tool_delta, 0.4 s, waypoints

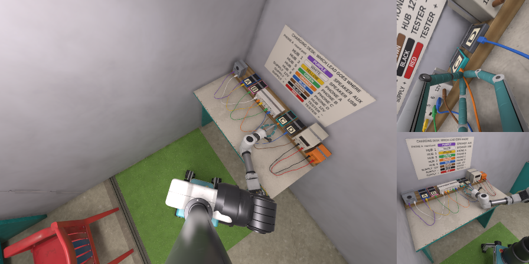R 574 1093 475, 83 22 51, -19 97 -12, 0, tips 0 -5 199, 6 4 200, -6 3 200. Base. Camera 1142, 0 93 36, 100 0 0

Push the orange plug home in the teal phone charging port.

R502501491501500500523t500487500i509505500m490506500 B500500500
